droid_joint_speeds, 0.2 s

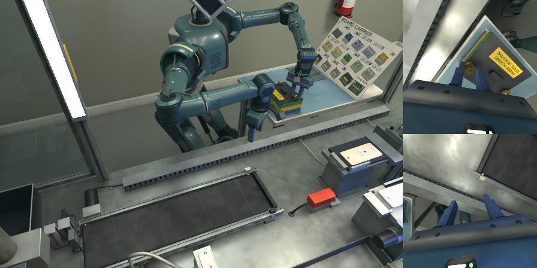R joints 111 69 -100 113 -80 96 51, 401 -323 159, 0 -1 -100, -14 -99 1, 60. L joints 102 25 -107 92 101 -78 136, 480 89 77, 0 0 -100, -95 31 0, 25. Torso joints 343. Base. Camera 555 -1099 894, -31 65 -69, 90 43 -1

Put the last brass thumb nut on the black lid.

[0.00, 0.00, 0.00, 0.00, 0.00, 0.00, 0.00, 0.45, -0.02, -0.01, -0.01, -0.01, -0.02, 0.02, 0.00, 0.84, 0.000, 0.000, 0.000, 0.00]
